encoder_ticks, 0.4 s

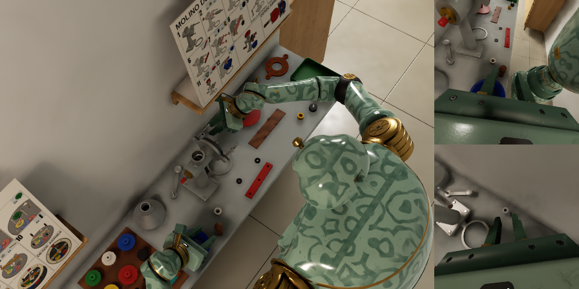R joints 59 41 -56 101 -141 66 -13, 592 -132 863, 47 47 -75, 70 -71 0, 23. L joints 41 76 -43 129 -81 63 -75, 366 182 934, -1 -79 -61, -100 1 0, 39. Torso joints 268. Base. Camera -12 465 2315, 34 -34 -88, -79 -61 -7
2718,2513,1406,3196,449,2804,1895,23,2515,2913,1561,3514,1121,2764,1198,39,268,0,0,2048

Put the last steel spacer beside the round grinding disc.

2718,2502,1402,3183,445,2800,1894,23,2515,2913,1562,3513,1121,2764,1198,39,268,0,0,2048
